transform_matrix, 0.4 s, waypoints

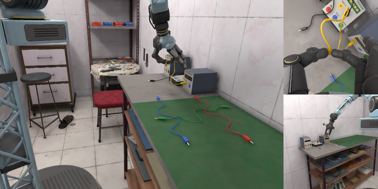R 692 -161 1002, 38 12 -92, 40 -91 5, 5, tips 0 -18 158, 30 90 178, 0 11 160, -30 113 166. Camera -100 -922 1242, 58 72 -37, 78 -62 2
matrix: 0.835 0.403 0.376 0.692 0.389 -0.914 0.115 -0.161 0.390 0.050 -0.920 1.002; gripper: 0.005; thumb: 0.000 -0.018 0.158; index: 0.030 0.090 0.178; middle: 0.000 0.011 0.160; ring: -0.030 0.113 0.166

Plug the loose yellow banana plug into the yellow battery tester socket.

matrix: 0.800 0.047 0.599 0.735 0.062 -0.998 -0.005 -0.129 0.597 0.041 -0.801 1.002; gripper: 0.000; thumb: 0.000 -0.011 0.154; middle: 0.000 0.000 0.154
